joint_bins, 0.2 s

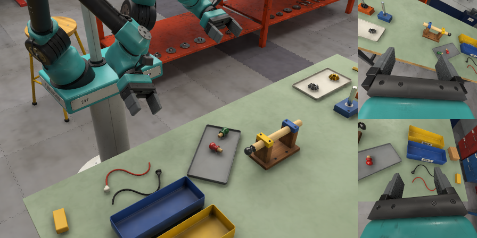R joints -17 28 114 59 -42 95, 640 -174 1037, 86 -18 -47, 5 -90 43, 70. L joints -11 8 137 31 -39 147, 523 266 1087, 93 2 -37, 6 -99 11, 94. Camera 1350 -612 1664, -61 48 -63, 62 78 -1

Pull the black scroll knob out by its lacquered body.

127 142 100 164 141 67 176 128 128 128 128 128 128 255
